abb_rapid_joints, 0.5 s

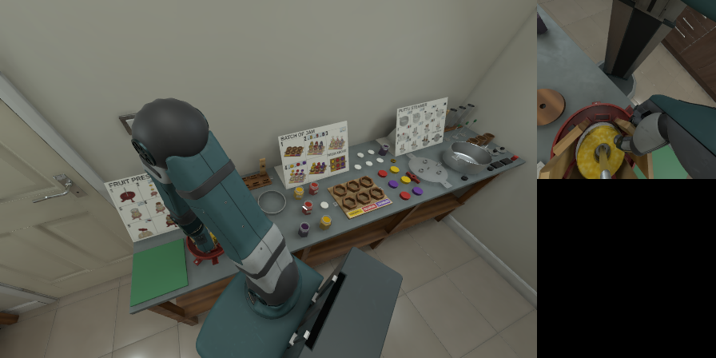R joints -1 25 139 19 -149, 384 -22 164, 49 -29 -82, -72 39 -57, 0, tips 19 40 123, 23 53 76, 5 55 80. Torso joints 753. Base. Head -53 49. Camera -13 111 902, 40 -53 -75, -80 -60 0
MoveAbsJ [-1.4,24.7,139.0,18.6,-149.4], vmax, fine, tool0;
g_MoveTo 0.0;
Set_thumb [18.7,39.6,123.5];
Set_index [22.8,53.3,76.4];
Set_middle [5.0,55.2,80.3];
Set_torso [753.4];
Set_base [0.0,0.0,0.0];
Set_head [-53.1,48.9];

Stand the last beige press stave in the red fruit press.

MoveAbsJ [-1.4,22.7,139.3,20.3,-149.4], vmax, fine, tool0;
g_MoveTo 5.3;
Set_thumb [15.6,33.6,124.5];
Set_index [22.8,53.1,76.5];
Set_middle [5.0,55.1,80.3];
Set_head [-53.0,48.9];
